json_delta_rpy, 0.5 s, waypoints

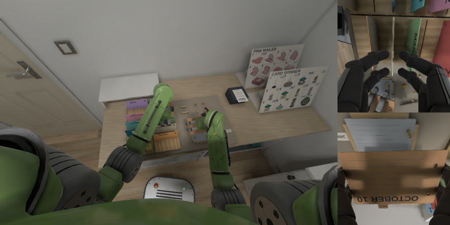R 475 -150 116, 36 5 -93, -27 96 -5, 126, tips 18 -81 142, 18 81 141, -18 81 141, -18 -82 141. L 456 64 162, -1 0 -100, 97 26 -1, 16, tips 18 16 146, 18 -16 146, -18 -16 146, -18 16 146. Base. Camera 101 6 856, 51 5 -86, 10 -99 0

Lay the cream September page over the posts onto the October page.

{"right": {"position": {"x": -8.8, "y": -32.9, "z": -41.7}, "rotation": {"roll": -2.4, "pitch": 18.8, "yaw": -1.4}, "thumb": {"thumb_x": 0.0, "thumb_y": 21.5, "thumb_z": 7.2}, "index": {"index_x": 0.0, "index_y": -33.0, "index_z": 8.8}, "middle": {"middle_x": 0.0, "middle_y": -35.6, "middle_z": 9.3}, "ring": {"ring_x": 0.0, "ring_y": 36.1, "ring_z": 9.4}}, "left": {"position": {"x": -6.0, "y": 11.5, "z": -13.8}, "rotation": {"roll": 0.0, "pitch": -0.1, "yaw": 0.0}, "thumb": {"thumb_x": 0.0, "thumb_y": -0.1, "thumb_z": 0.0}, "index": {"index_x": 0.0, "index_y": -0.1, "index_z": 0.0}, "middle": {"middle_x": 0.0, "middle_y": -0.1, "middle_z": 0.0}, "ring": {"ring_x": 0.0, "ring_y": 0.7, "ring_z": 0.1}}, "base": {"forward": -0.4, "left": -0.6, "turn_left": 0.0}}
